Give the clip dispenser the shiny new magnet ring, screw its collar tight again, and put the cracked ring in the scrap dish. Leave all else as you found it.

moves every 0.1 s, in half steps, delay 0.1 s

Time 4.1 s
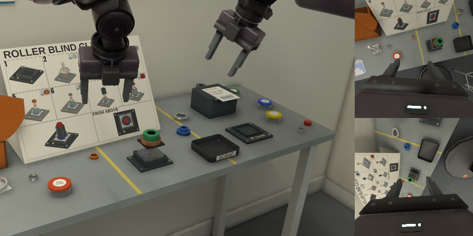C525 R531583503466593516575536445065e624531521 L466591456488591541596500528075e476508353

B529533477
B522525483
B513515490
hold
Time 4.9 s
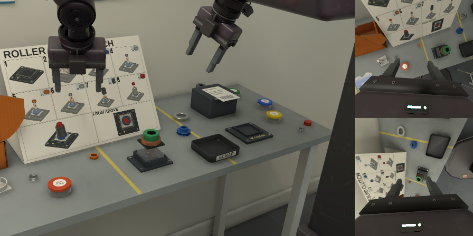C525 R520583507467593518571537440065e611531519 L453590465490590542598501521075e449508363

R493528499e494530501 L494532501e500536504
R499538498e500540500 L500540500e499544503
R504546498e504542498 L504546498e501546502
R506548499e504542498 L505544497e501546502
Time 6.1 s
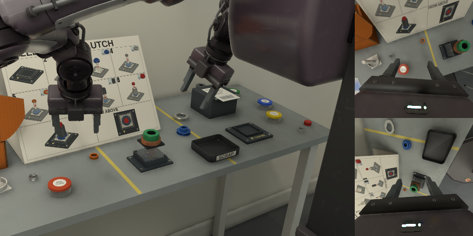C525 R519609507467593518571537440065e611556518 L451617465491591541598500521075e449532363

R502538499e497542499 L504538500e499546503
R502532499e495538503 L502532499e499542503
R502520499e495528503 L502520499e499532503
Re496514502
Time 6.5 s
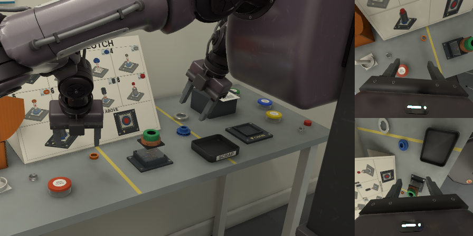C525 R519617508467593518571537440065e610565518 L451624465491591541598500521075e449541363

hold
hold
hold
R501500497500502500500
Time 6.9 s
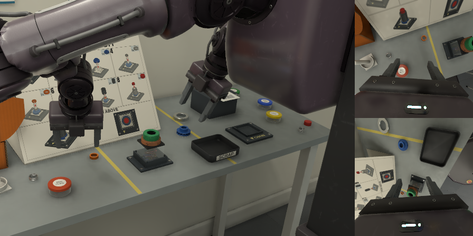C525 R519618507467593518571537440065e610566519 L451625465491590542598500521075e449543363

R491500491495510498500e472472524
R476500485486522496500e441444543
R459502479479540491500e406426544
R447502469475554486500e380420530
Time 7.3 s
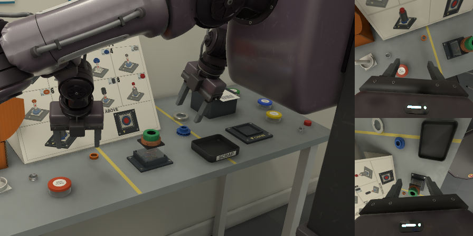C525 R515618505471595515563530429065e604560523 L451625465491591541598500521075e449543363

R435500464473566483500e364420509
R428502459473574480500e360428484
R432506462478572480500e374448463
R445514466482564480500e398464455
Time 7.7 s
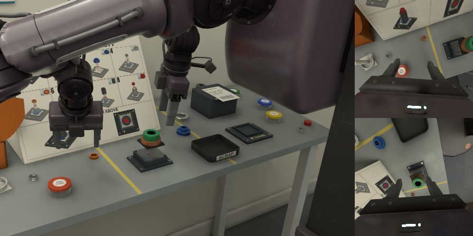C525 R499619497490599506522508403065e575544525 L451625465491591541598500521075e449543363

R468520479488544486500e434474465
R489522492494522494500e467484481
R499516498497510499500e487492493
hold
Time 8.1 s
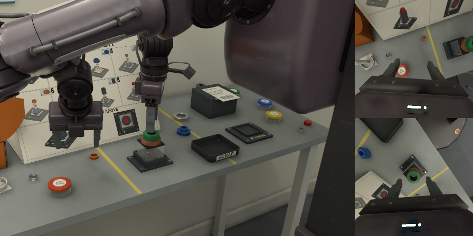C525 R493624493501600500494500400065e560537518 L451625465491591542598500521075e449543363

hold
hold
R504514498503498501492e493498495
R504528498e490492494
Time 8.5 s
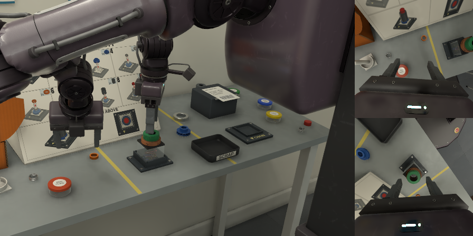C525 R493624493500600500494500400065e559537518 L451625465491590542598500521075e449543363

R503528501
R503522501
R504516500
R503508501
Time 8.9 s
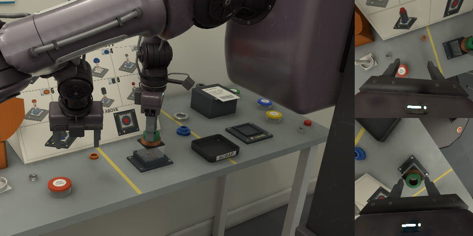C525 R493630493500600500494500400057e558537517 L451625465491591541598500521075e449543363

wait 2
R504498498500500500469
hold
R502500499
hold
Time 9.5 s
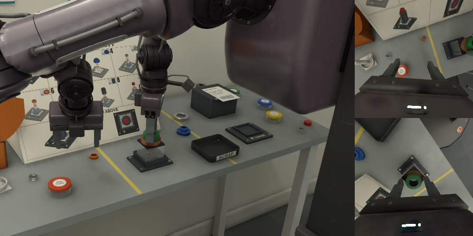C525 R493631493500600500494500400057e558538517 L451625465491591542598500521075e449543363

hold
hold
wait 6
R504498500
hold
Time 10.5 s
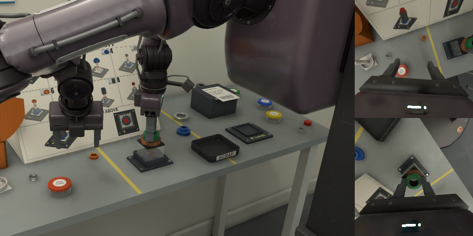C525 R493631493500600500494500400041e558538517 L451625465491591542598500521075e449543363

R504498500
hold
hold
R504498500500454500500
R504498500500408500500
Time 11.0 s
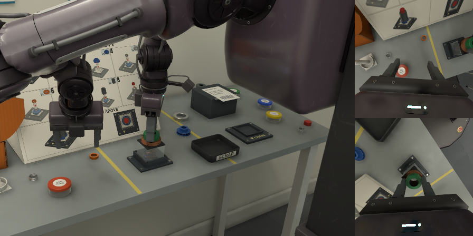C525 R493631494500600500494500400041e558538517 L451625465491591542598500521075e449543363

R504498498500394500500
R504498498500392500500e484468495
R504498498500392500500
R504498500500392500500
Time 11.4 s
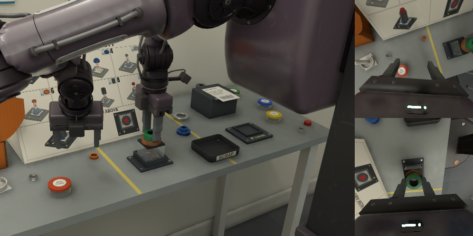C525 R493631493500600500555500417041e557532517 L451625465491591542598500521075e449543363

R504498500500392500500e485466492
R503498501500392500500
R503498501500392500500
R503498501500392500500
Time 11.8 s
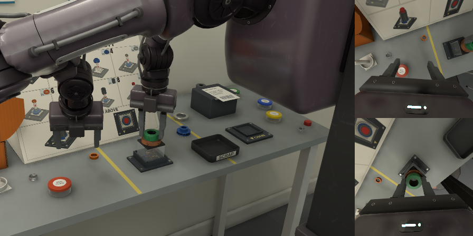C525 R493631493500600499600500495041e554525516 L451625465491591541598500521075e449543363

R503498501500392500500e479462482
R503498501501392502500
R503498501503392501500e487478489
R504498498500392500500e495502496
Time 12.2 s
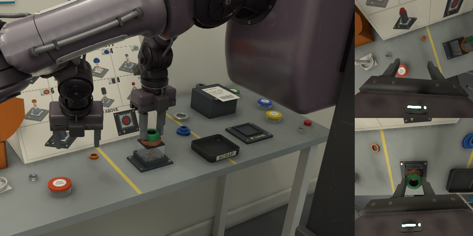C525 R493631494500600499572501570041e551517513 L451625465491591542598500521075e449543363

R504498500500392500500e499508498
R504498500500392500500e496500497
R504498498500392500500e494496497
R504498498500392500500e496502497
